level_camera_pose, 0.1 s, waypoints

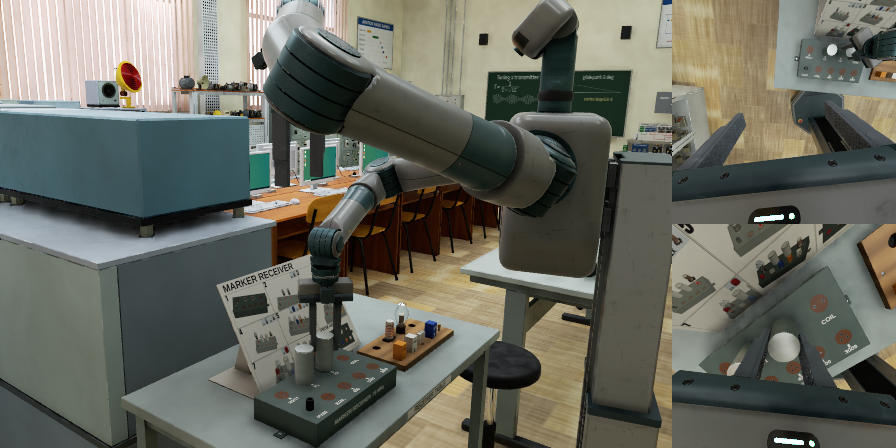R -18 590 1303, 0 100 0, 99 0 16, 43. L -60 130 993, 0 100 0, 37 0 93, 128. Base. Camera 709, 0 21 98, 100 -2 0
R496647576500600500599500516043 L485533498500600500537500593128 B500500500

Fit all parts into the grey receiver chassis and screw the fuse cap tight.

R496650576500600500599500516031
